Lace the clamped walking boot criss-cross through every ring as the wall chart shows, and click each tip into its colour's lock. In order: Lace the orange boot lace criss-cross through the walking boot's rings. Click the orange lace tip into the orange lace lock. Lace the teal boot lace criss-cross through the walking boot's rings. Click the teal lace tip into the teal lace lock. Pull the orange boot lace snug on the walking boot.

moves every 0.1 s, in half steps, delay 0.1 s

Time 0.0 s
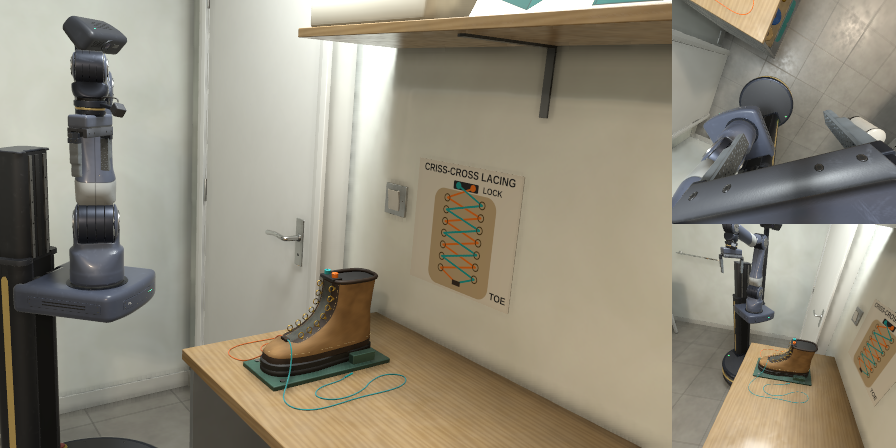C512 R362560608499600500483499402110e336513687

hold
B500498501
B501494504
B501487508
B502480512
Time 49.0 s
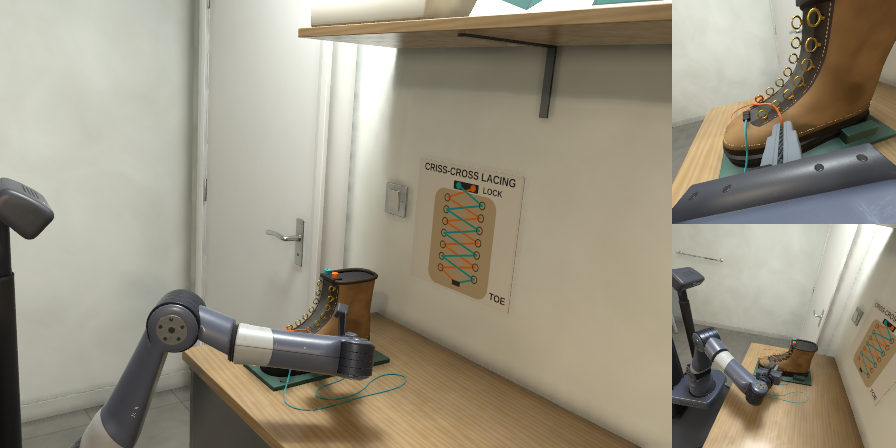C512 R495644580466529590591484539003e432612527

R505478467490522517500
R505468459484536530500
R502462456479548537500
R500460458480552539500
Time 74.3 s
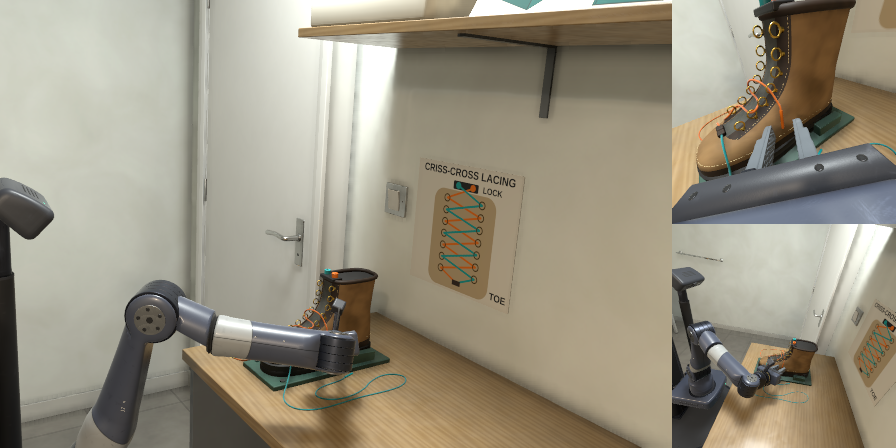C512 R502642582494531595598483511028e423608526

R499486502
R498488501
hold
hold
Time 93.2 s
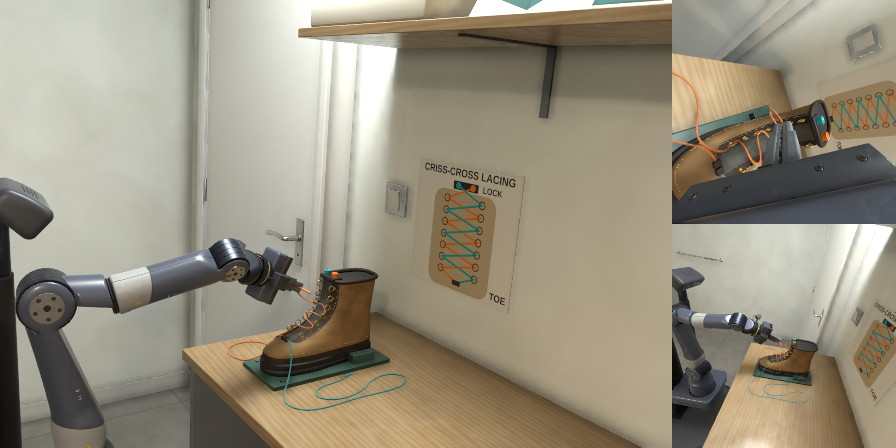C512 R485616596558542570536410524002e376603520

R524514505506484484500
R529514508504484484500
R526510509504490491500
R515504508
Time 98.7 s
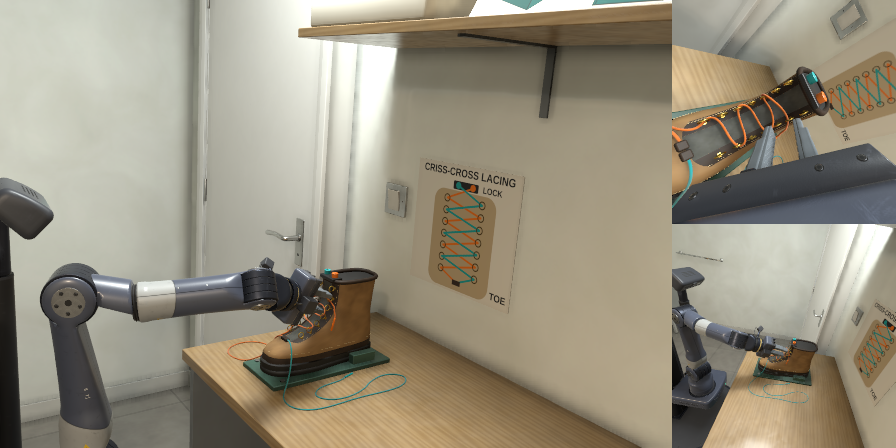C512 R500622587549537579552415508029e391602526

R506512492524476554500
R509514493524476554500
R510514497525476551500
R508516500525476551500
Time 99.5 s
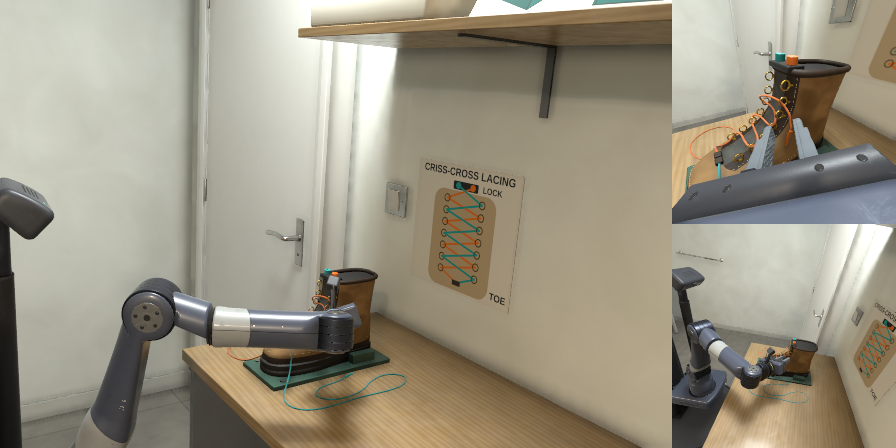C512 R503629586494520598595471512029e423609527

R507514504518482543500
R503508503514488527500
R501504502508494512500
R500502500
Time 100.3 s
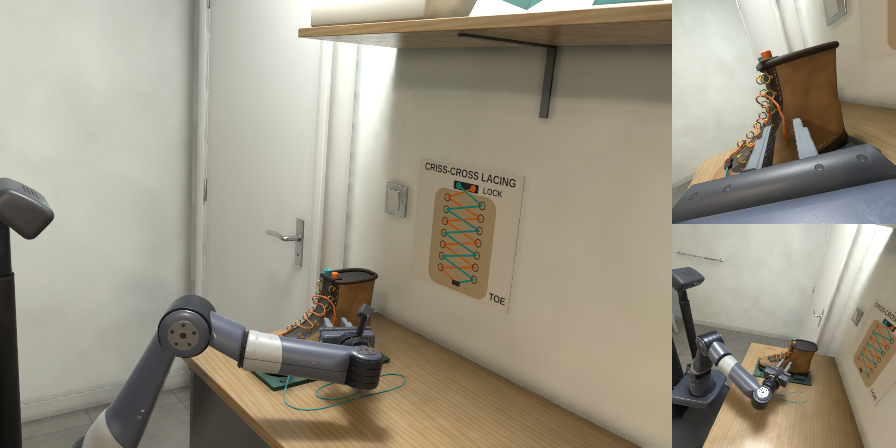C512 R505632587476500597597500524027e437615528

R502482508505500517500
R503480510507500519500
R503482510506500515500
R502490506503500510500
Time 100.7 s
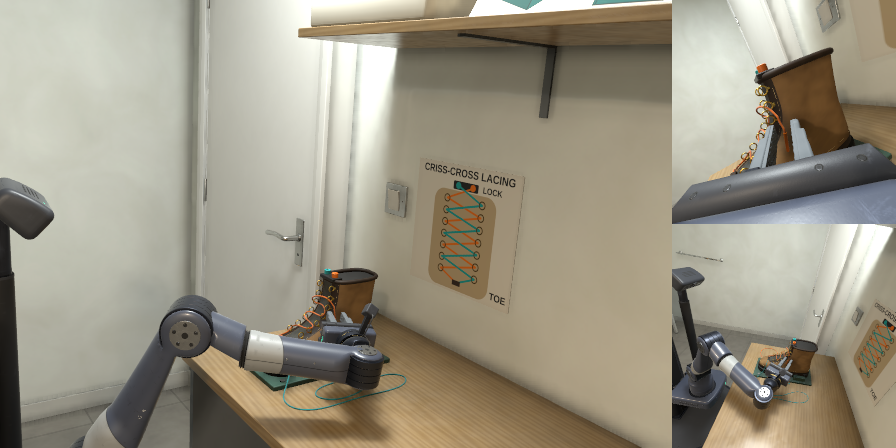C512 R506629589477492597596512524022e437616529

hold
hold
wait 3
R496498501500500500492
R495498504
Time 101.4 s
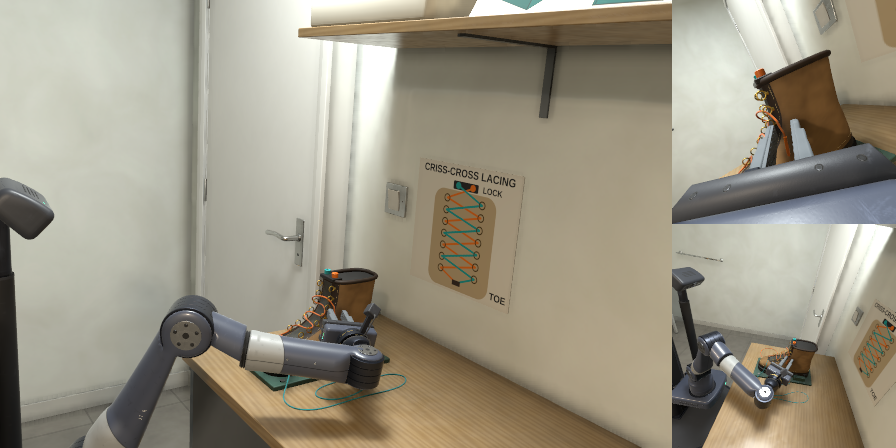C512 R506628590477492597596513524022e437616529

R493498506
R493498506
hold
R498500501
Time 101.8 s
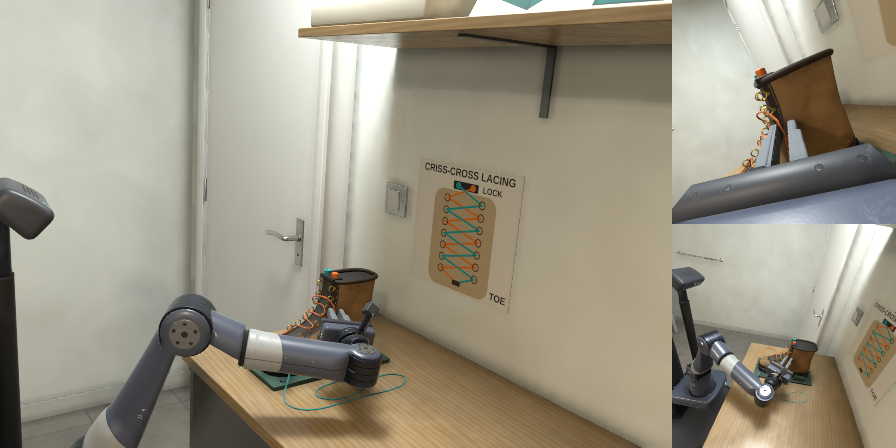C512 R505628591477492597596513524014e437615529

R500500500500500500486
hold
hold
hold
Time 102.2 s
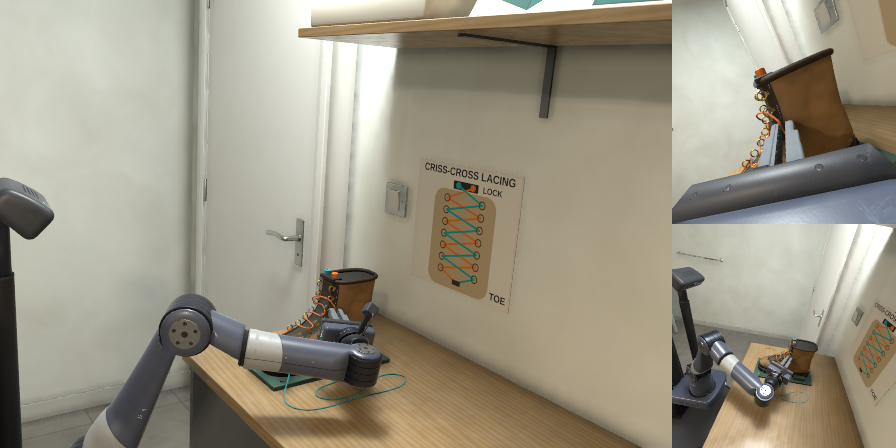C512 R505628591477492597596513524003e437615529

hold
hold
hold
hold
R499498490499502502500
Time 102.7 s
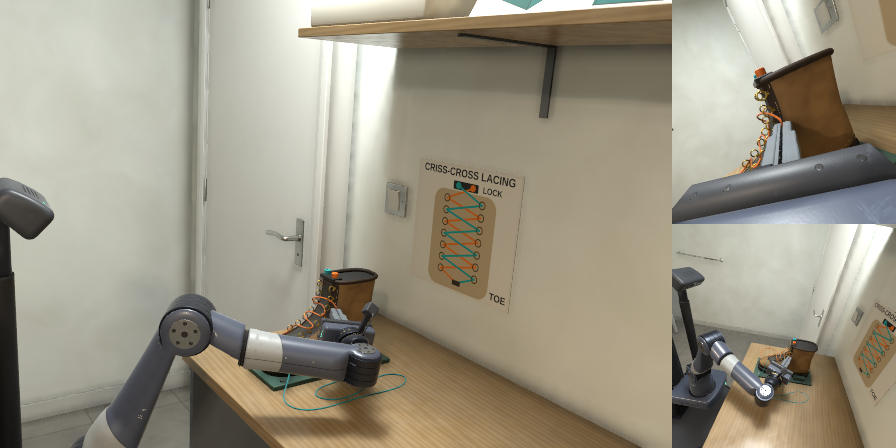C512 R505628591477492597596513524002e437615529

R500498479495506506500
R502494470484516517500
R502490464475528528500
R499486461468534534500
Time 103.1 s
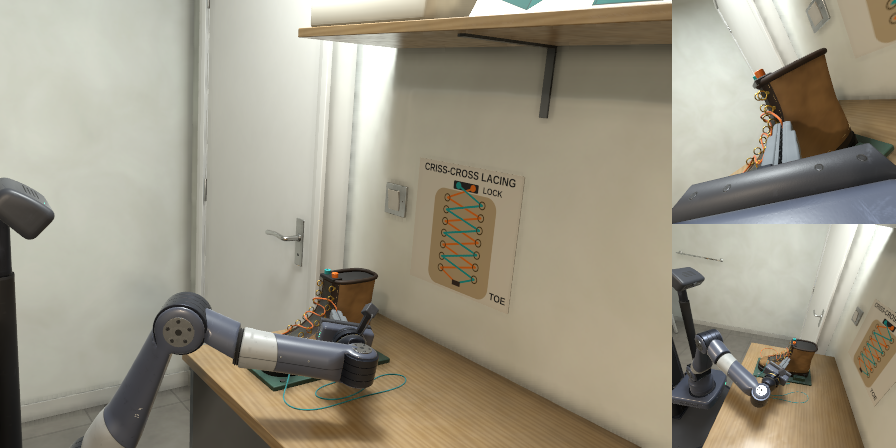C512 R506627586486498599596524514002e429611526

R499486461464536540500
R499486461462538540500
R499488461464540540500
R496486464466540541500
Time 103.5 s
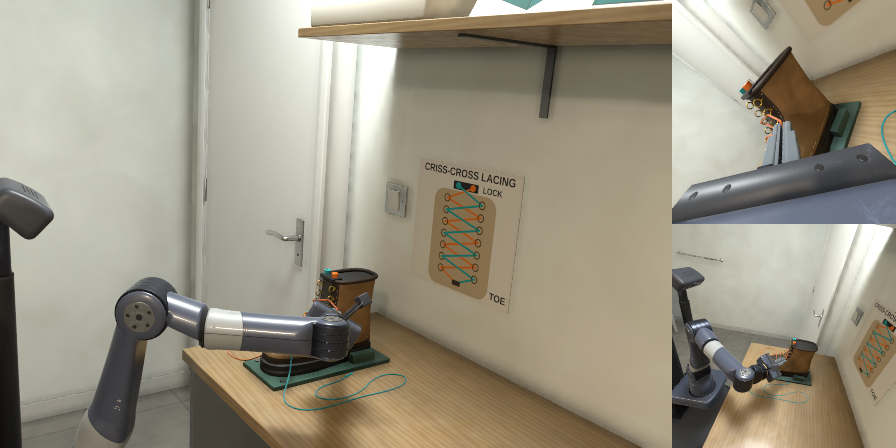C512 R505625579508521598586548483002e417606525

R492484465468542542500
R487482468472546541500
R482480474474548541500
R477478479479550542500
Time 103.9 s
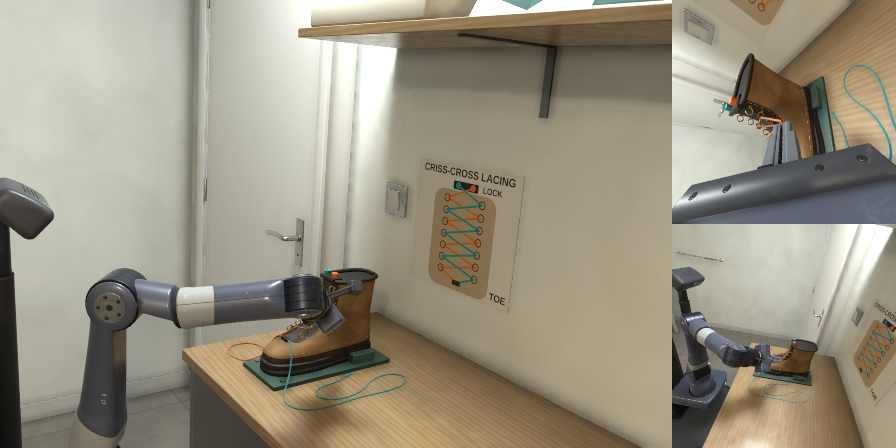C512 R503622573527548584556563446002e404603526

R474476482482550540500
R471476487487552535500
R471476492492554531500
R469476501503556524500
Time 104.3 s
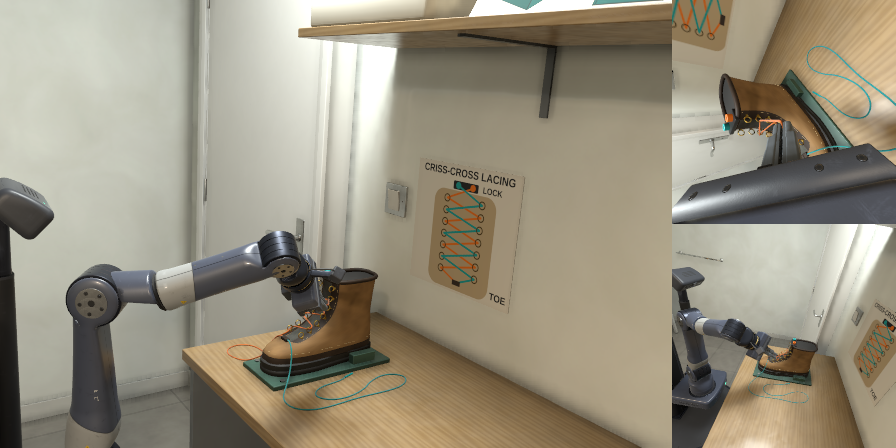C512 R497616569540568562506565424002e393602526

R469476507511558518500
R469478515519560507500
R474482520525560499500
R483492528529556492500
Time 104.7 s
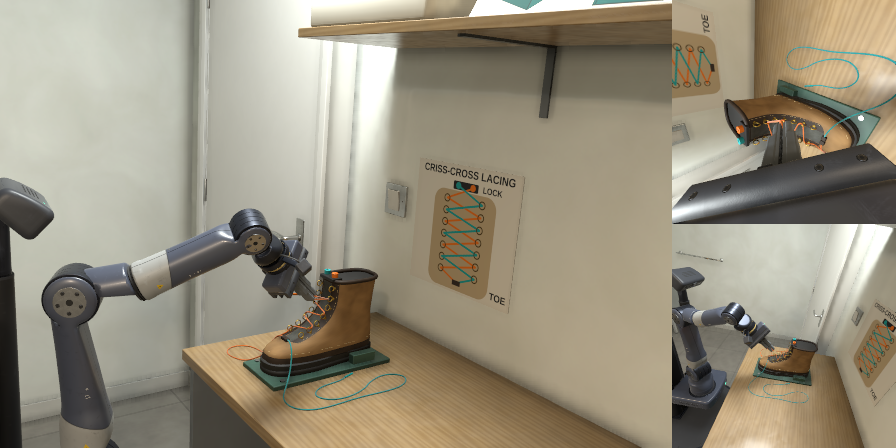C512 R492612571554568549471570435002e383602525

R495500533529550485500
R503504532526540482500
R510506526522528481500
R513508523518524484500
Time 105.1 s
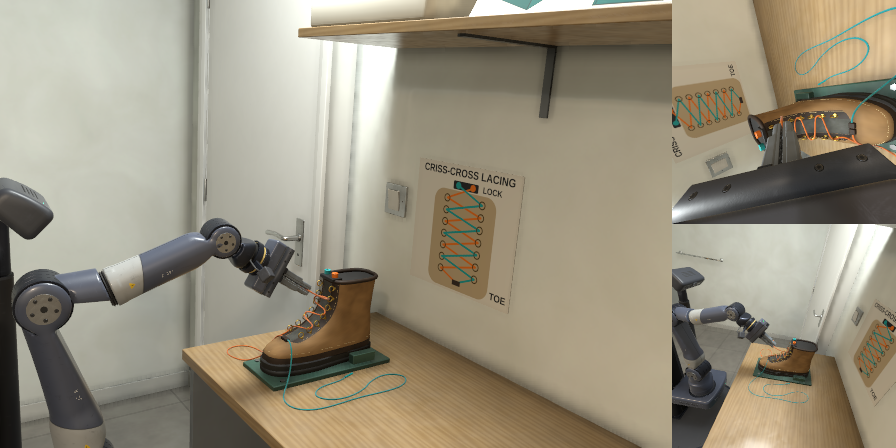C512 R490612577577552537460584464002e374604517

R510508522516522485500
R510508522515520485500
R514508519515516487500
R515508516513516488500
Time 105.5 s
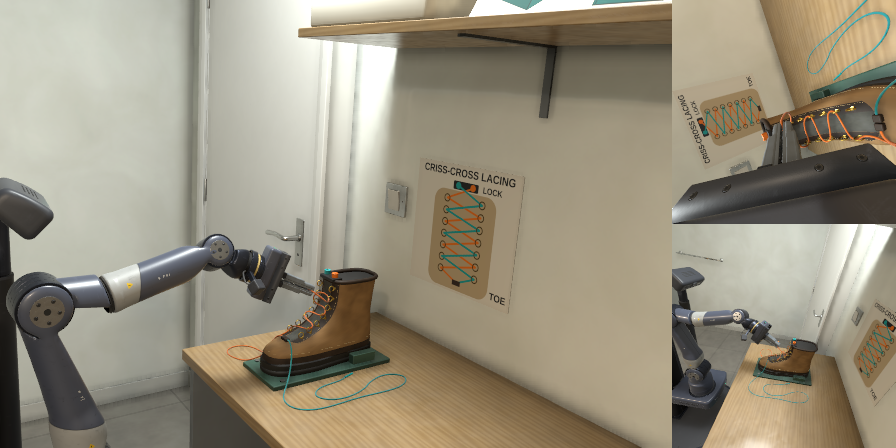C512 R493613583589536528468593483002e376604515

R515508516511516488500
R519506522511516488500
R523506522511514488500
R520504517
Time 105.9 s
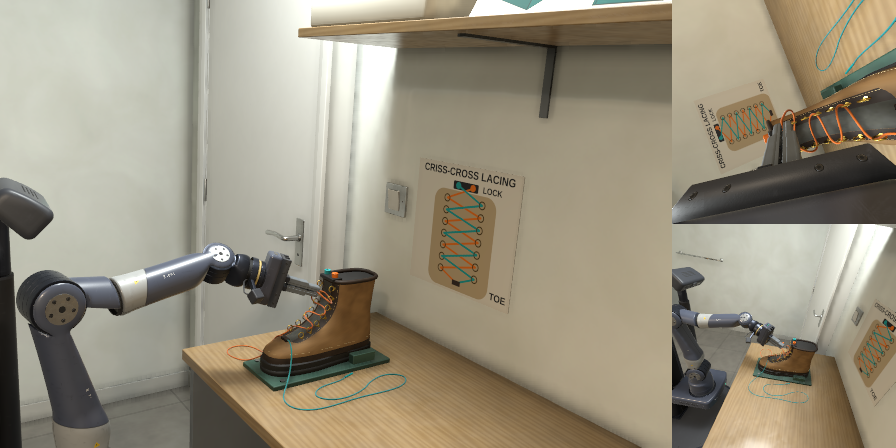C512 R497615588595526520475597495002e382603518

R513502511503502497500
R507498504
hold
hold
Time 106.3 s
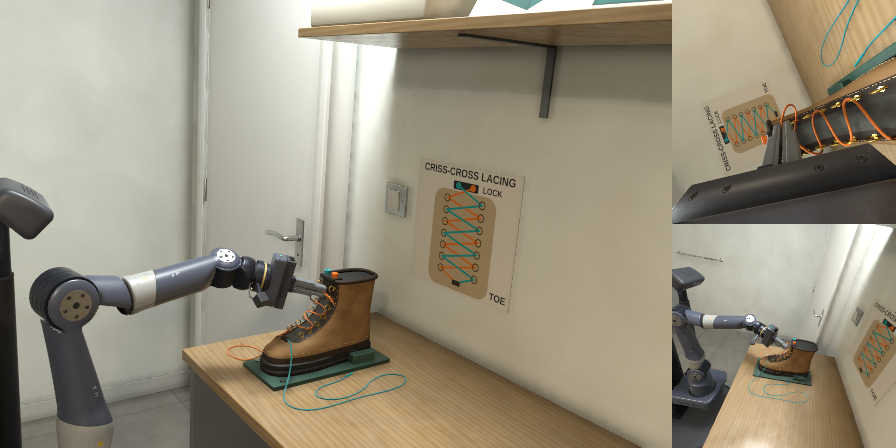C512 R499615590596523519477597498002e383603520

hold
hold
R508496498502510501500
R515492500506520500500
R512496505504516499500
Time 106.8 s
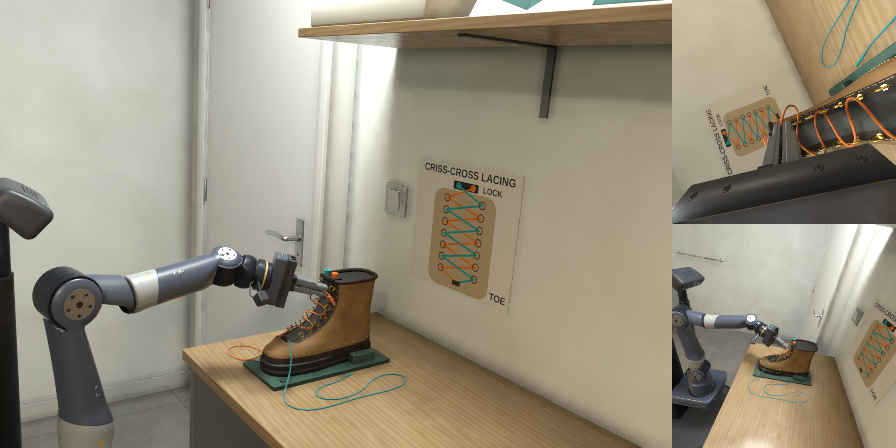C512 R501614590597523512477597502002e386602522

R508498506
R504500507500502500500
R502500508500502500500
R498502509500502500500
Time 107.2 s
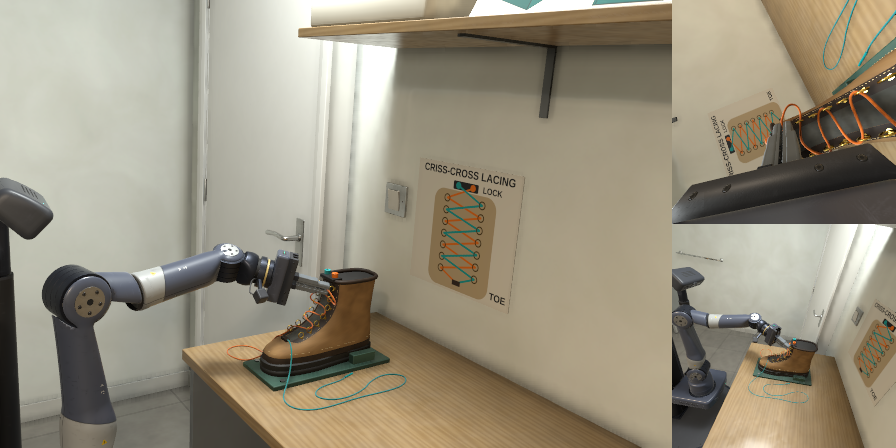C512 R501614591597522508478597503002e388602524

R498502509500504500500
R499500504
hold
hold
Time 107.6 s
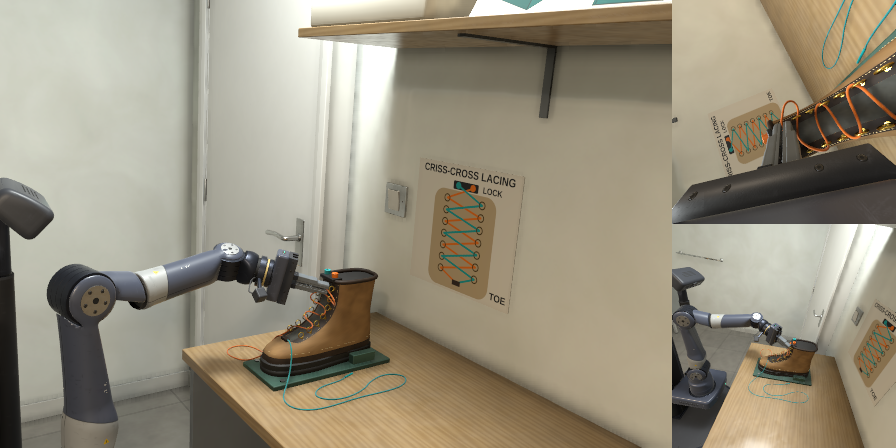C512 R501614593597522507478597503002e389602525

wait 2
R500498508498492499500
R501498516494484495500
R499500517494482495500
R496500516495482497500
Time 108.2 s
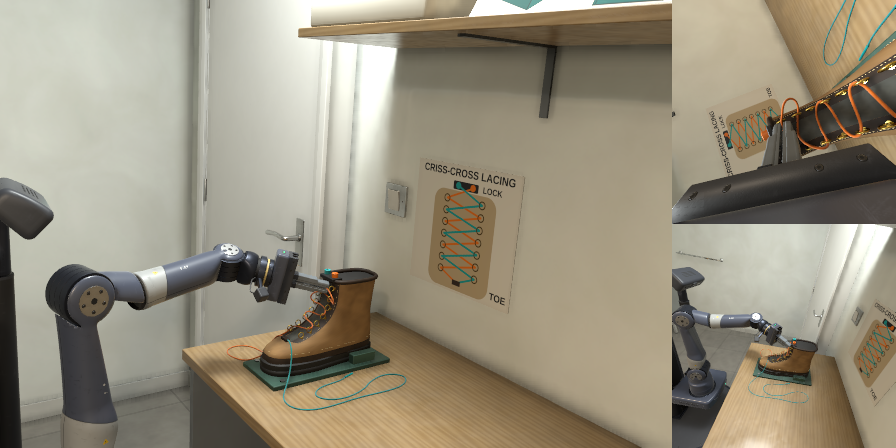C512 R501614595597520513480598499002e388602524

R494502523496476499500
R493502527498470499500
R495504526498470499500
R498504521498478499511
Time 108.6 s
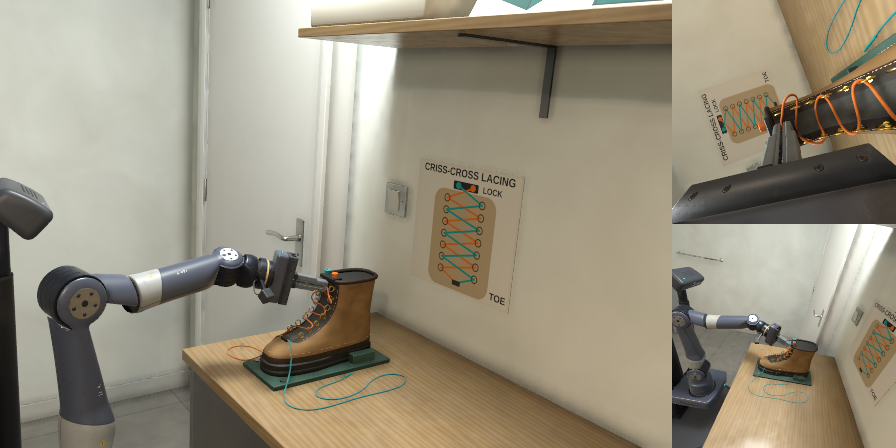C512 R500614597594520527481598494002e386602522

hold
R502502514498494501500
hold
R501498512
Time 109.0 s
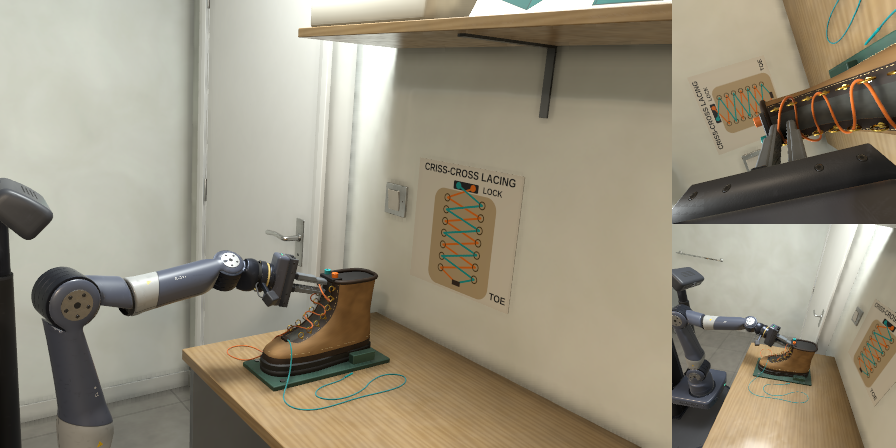C512 R499615598592521534481598491012e384603521

R497498511
R490496507499496498508
R480496502
R470492498499494498500
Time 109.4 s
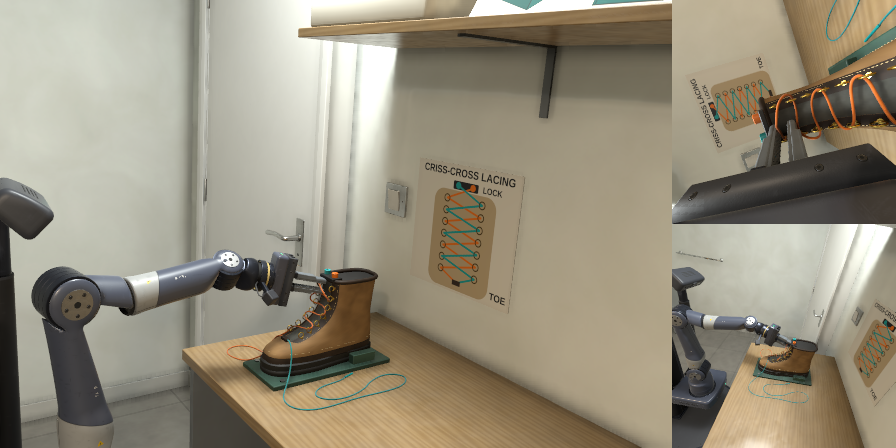C512 R498615599591521535482598491016e384603520

R469492501499492498500
R468494505
R476498503500496500500
hold
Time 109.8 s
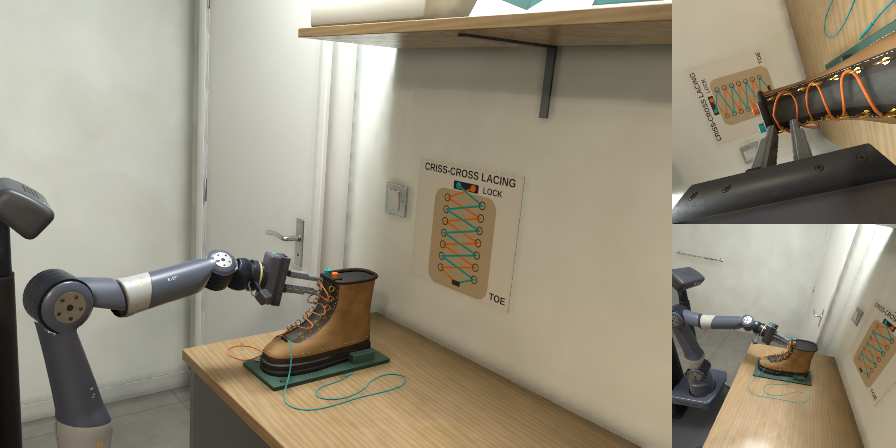C512 R492615600590520538483598489020e380603517

hold
hold
hold
hold
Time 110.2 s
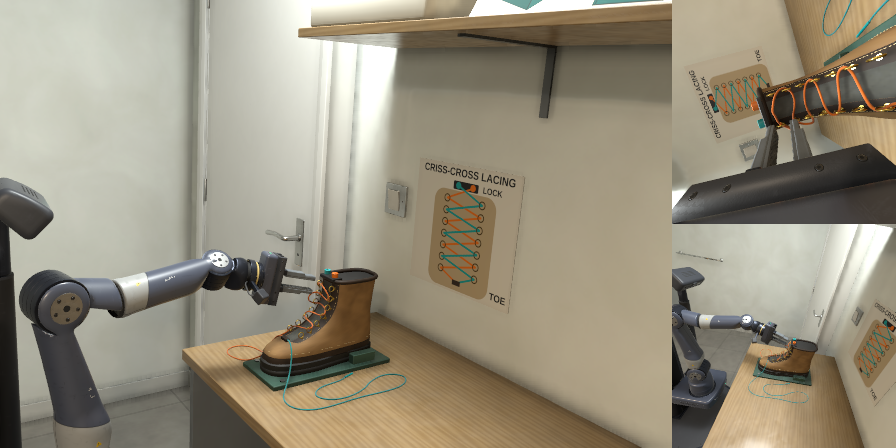C512 R492615599590520539483598489020e380603517

hold
hold
hold
hold
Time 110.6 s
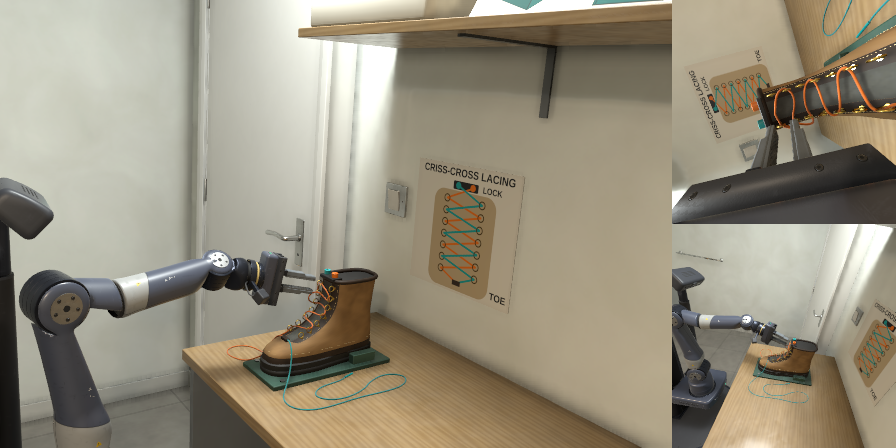C512 R492615599590520539483598489020e380603517

hold
hold
hold
hold
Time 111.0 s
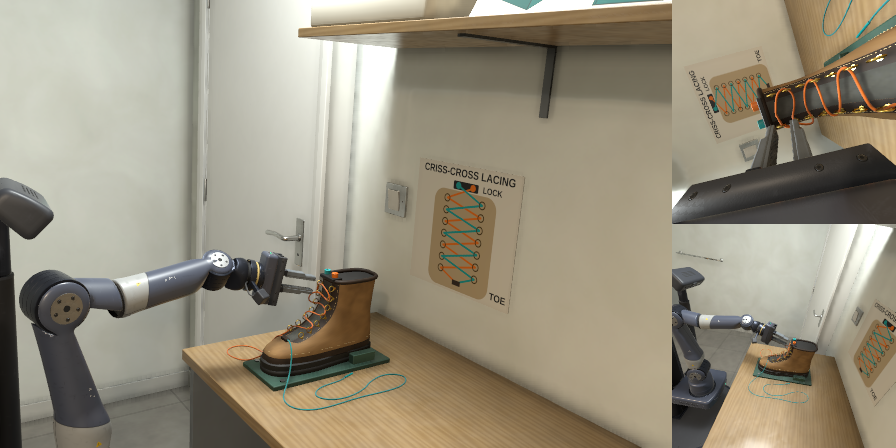C512 R492615599590520539483598489020e380603517

hold
hold
R501502504484506501504
R501506510464512504500
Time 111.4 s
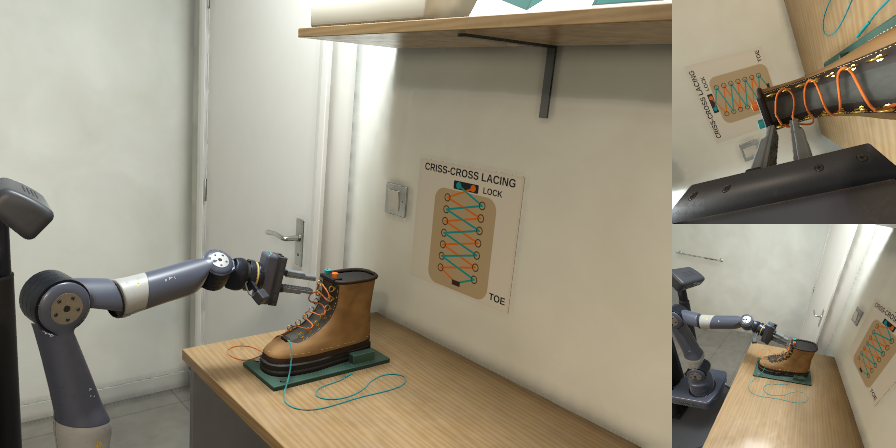C512 R492615599590521538482598488020e381603517

R500508515450518506500
R500508515442522508500
R500508515438524508500
R499506513436524508500
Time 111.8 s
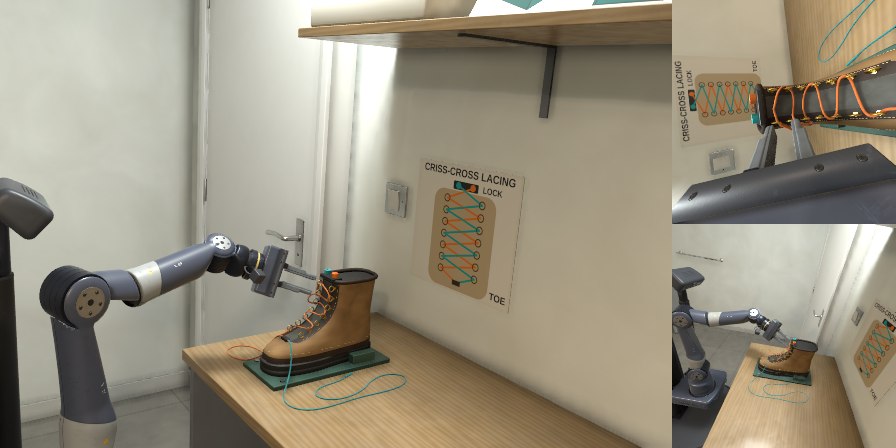C512 R492616602592535517475588459024e388602525

R501504510436524508500
R500502508438524508500
R500502506448522507500
R501500502460516505500
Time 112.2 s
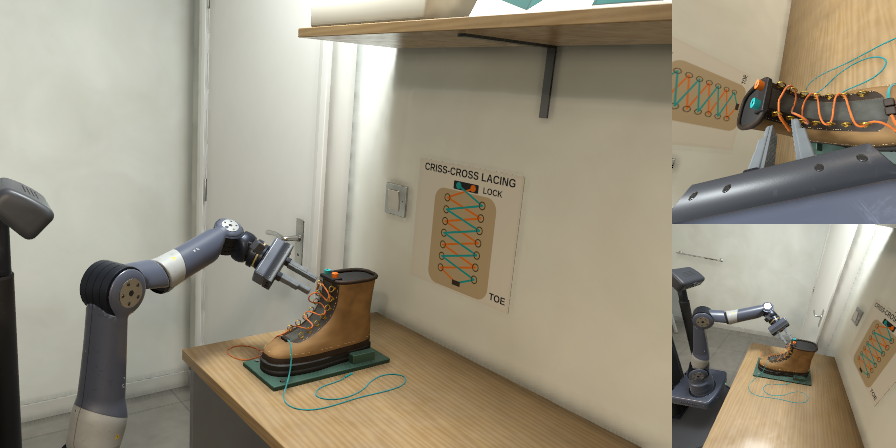C512 R492617605590540482459557429024e399604543

R499498498478508502500
R499498498494504500500
hold
R501500498500500500500
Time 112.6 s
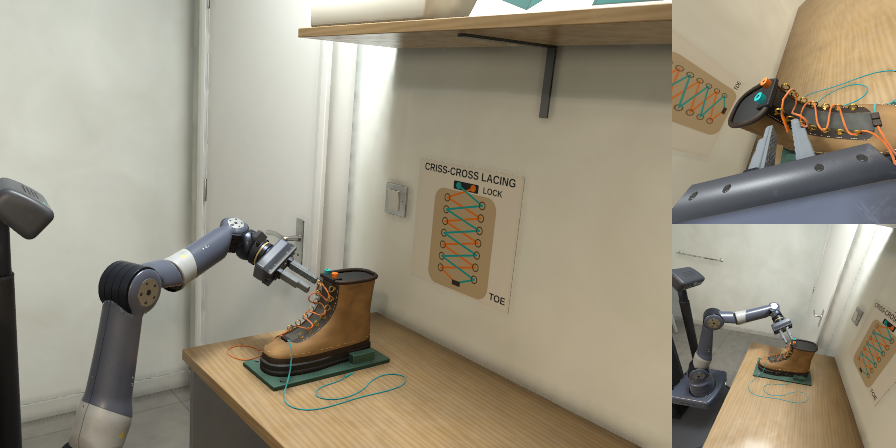C512 R492617606586538467452542423024e403607551

hold
hold
hold
R502504499498512509490
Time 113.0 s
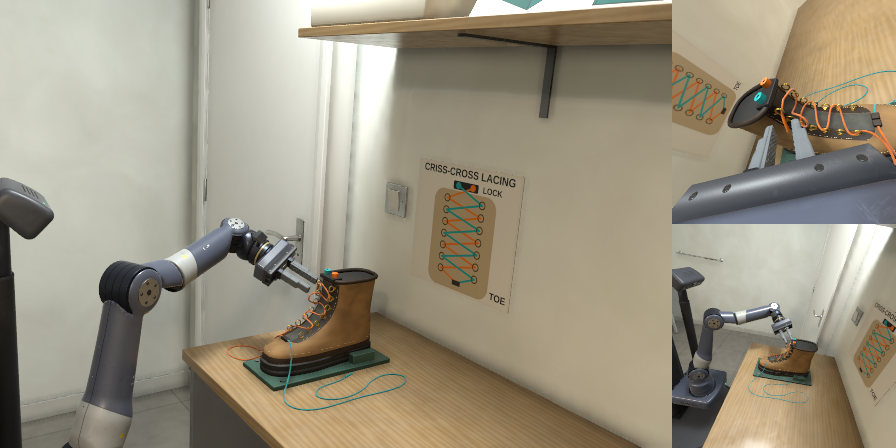C512 R492617606586538467452542423024e403607551

R506512500495524518500
R511518501493526521500
R511516495495524520500
R510512493498516513500
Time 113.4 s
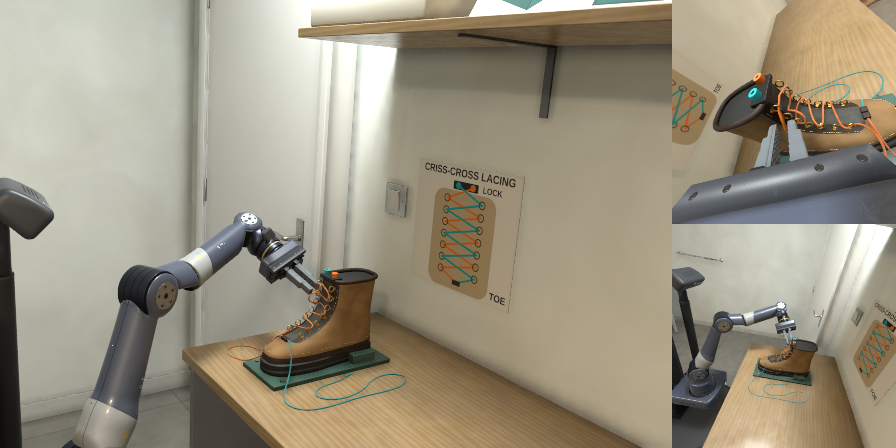C512 R494620606573548451433531432014e411613564

R510508491
R504502493500502500500
R501500496
hold
